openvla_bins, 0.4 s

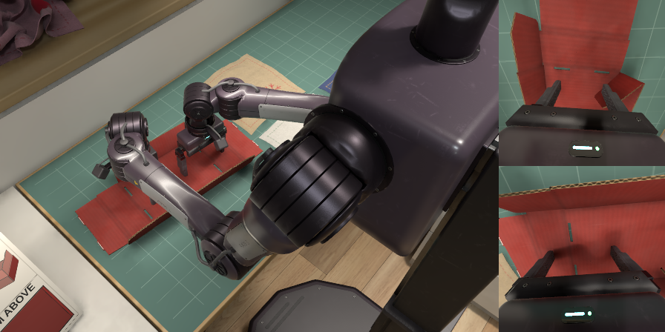R -120 -18 1230, -4 60 80, -74 51 -43, 110. L -251 51 1136, -3 61 79, -67 -60 44, 80. Base. Camera 979, 3 -61 -79

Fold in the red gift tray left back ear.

128 128 128 128 128 128 255 105 146 113 128 128 128 185 128 128 128
